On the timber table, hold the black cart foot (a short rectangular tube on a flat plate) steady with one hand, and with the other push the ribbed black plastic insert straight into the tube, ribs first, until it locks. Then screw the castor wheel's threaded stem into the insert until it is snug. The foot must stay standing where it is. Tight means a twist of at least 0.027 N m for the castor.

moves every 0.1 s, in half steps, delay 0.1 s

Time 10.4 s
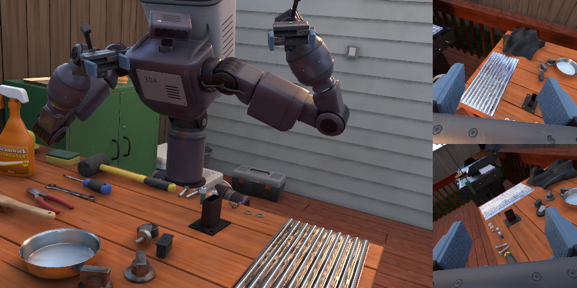C515 R427530550565507425425520437094e356598613 L549501523494529405402514511094e602558582

hold
Re481488503
Re452466507
Re432448513
Re429440515
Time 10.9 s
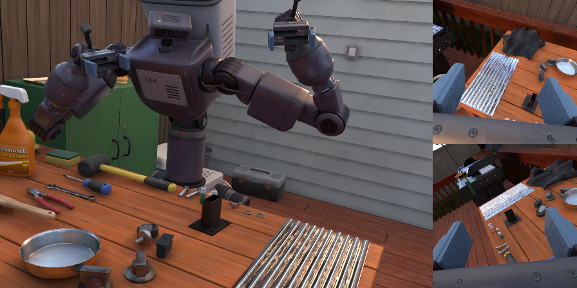C515 R427530550565507425425520437094e352595613 L549501523494529405402514511094e602558582

Re433436515
Re437434513
Re441432513
Re447432512
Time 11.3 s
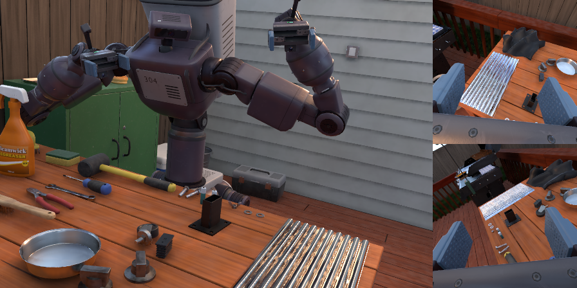C515 R427530550565507425425520437094e338583616 L549501523494529405402514511094e602558582

R498500501e453432513
Re458432511
Re466438509
hold
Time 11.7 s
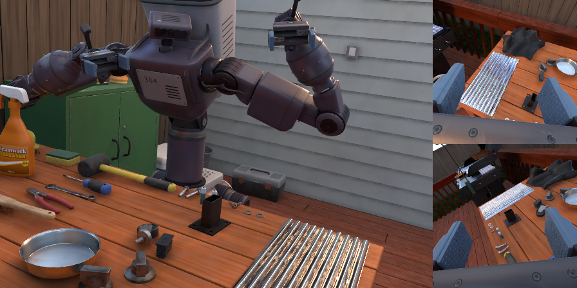C515 R426530550565507425425520437094e329569618 L549501523494529405402514511094e602558582

R500500500
hold
hold
hold
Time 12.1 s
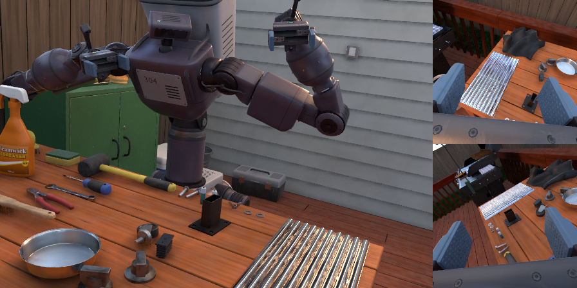C515 R426530550565507425425520437094e326565619 L549501523494529405402514511094e602558582

R502498499500500500482 L500500500500500500460
R504494495501498502500 L497502499505502504460
R512490489500498504500 L493506495511506508460
R529488478499496507500e514474461 L486516487522510511500
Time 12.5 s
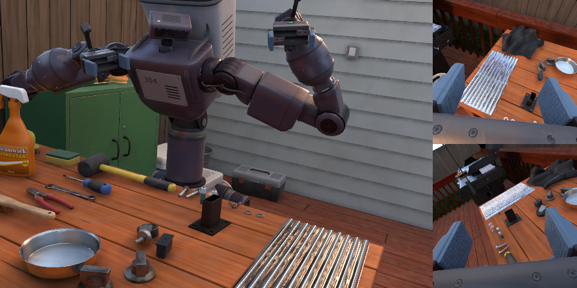C515 R427529550566508425425519436092e327564618 L549502523492531405401512512088e602558582

R548492466500492509500e526474441 L476528476532514517460
R564502451499490512500e542476424 L463542463542518521500
R579514439499490512500e558488416 L452554451548520522500
R589530429498490510500e569498416 L442564440550520521500
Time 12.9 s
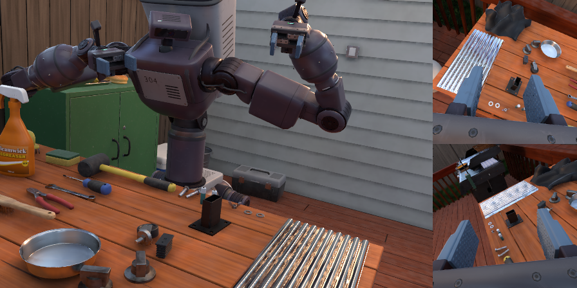C515 R437529542569512429428514432076e332559608 L543508518478551417403496523054e601554579

R594544429498492510500e577508424 L436568434548518518500
R594558429500492509500e579518432 L433574429544516511500
R592564430500492509500e581520440 L432576425539514506500
R589570429499494507500e581520448 L432578425536512504500
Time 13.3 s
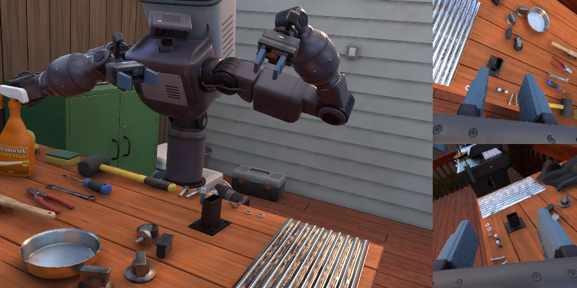C515 R456538527573516433431510428076e346560592 L531523504463572441407477530041e600547573

R586570432499494507500 L432576425532510501500
R583576434499494507500 L434578426529510499500
R579582436499494507500 L433580424527510495500
R579586439499494507500e577512466 L437580427526508493500
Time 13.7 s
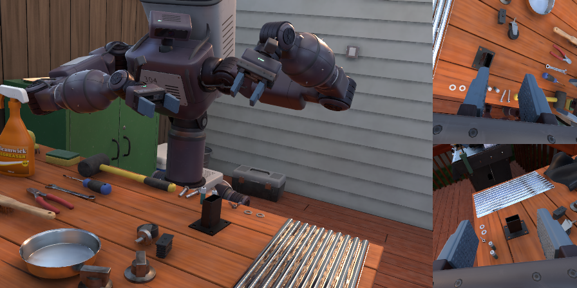C515 R473552513575520436434506425076e363564582 L517539489459583461410470530041e596534563

R575586441499494507500e576502469 L439574430523506492500
R567584447499496507500e572500474 L444570437520504490500
R559582453499496507500 L449566441517504489500
R552582457500496504500 L452566442516504487500
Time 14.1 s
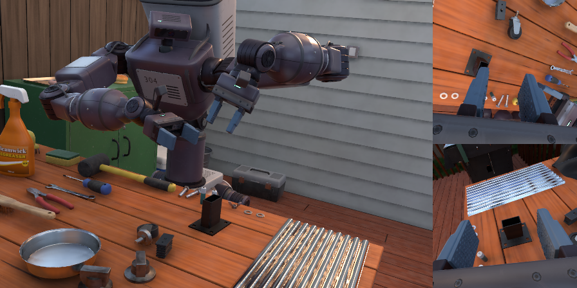C515 R488569502576523439437502422076e378565576 L506554476464590477409471528041e585513551

R548584459500496504500 L451568440516502487500e366406434
R544584463 L450574438515502485500
R537578467499498503500 L447584437515502481500
R528566476 L448586439514502479500
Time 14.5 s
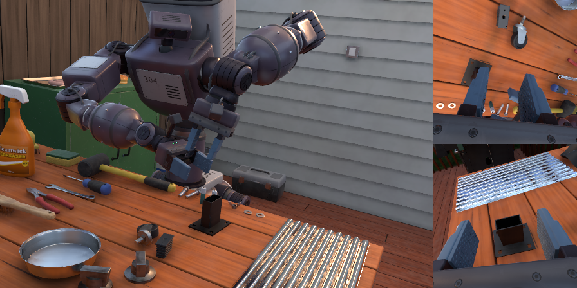C515 R498586494577526441439500421076e392565573 L497568464473596489406476526041e559493538

R514538484 L455574453510500481500
R508520494 L468558465506498486500
R504508495 L475548470504500487500e432540470
R504510500 L477546474505500488500e457556473
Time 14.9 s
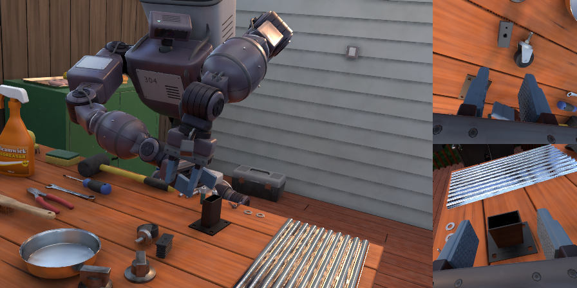C515 R501593491577526442440500420076e400565572 L490582455485599495404486524041e535497527

L484544479504500491500e483564477
L490534485503498492500e501560484
L492524489e505556488
L490526489502500495500e504562491
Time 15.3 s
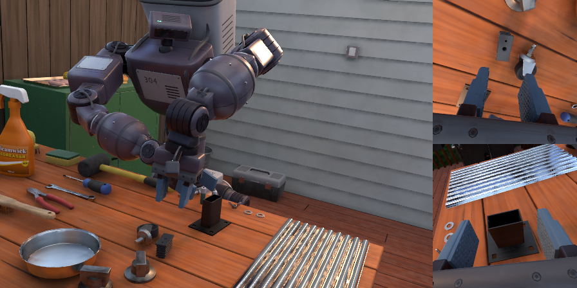C515 R502595491577526442440500420076e401566572 L486590451492600498403492524041e529509522

L494528489502498495500e510566493
L499522494500498496500e509550495
Le509522500
hold
